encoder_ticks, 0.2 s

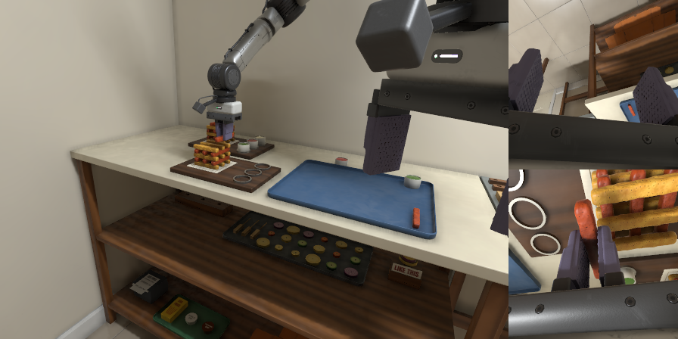R joints 26 66 -68 86 65 -51 -12, 364 -489 123, 0 0 -100, 58 -81 0, 13. L joints 29 36 -44 104 46 -100 44, 461 229 265, 0 0 -100, 0 -100 0, 94. Torso joints 671. Base. Camera 680 353 346, -42 -84 -35, -90 44 4
2342,2794,1269,3026,2790,1465,1917,13,2379,2463,1549,3237,2573,914,2552,94,671,0,0,2048

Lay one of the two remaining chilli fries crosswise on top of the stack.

2370,2780,1284,2927,2859,1456,1803,10,2379,2463,1550,3237,2574,914,2552,94,671,0,0,2048
